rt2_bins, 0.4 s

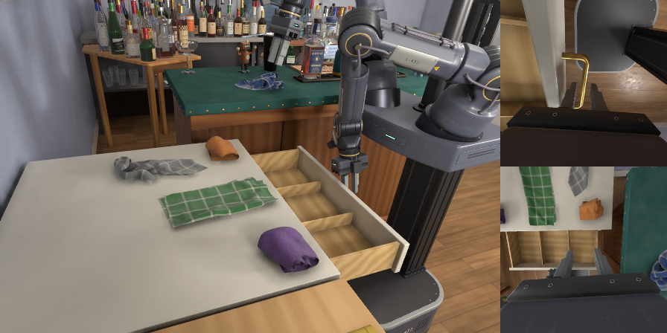R 426 -222 1102, 26 0 -97, 0 -100 0, 40. L 220 -5 711, -9 22 -97, -99 4 10, 26. Base. Camera 922 680 1301, -37 -79 -49, -91 41 4

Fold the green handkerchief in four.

0 128 128 128 128 128 128 163 142 129 170 128 128 128 188 128 128 128
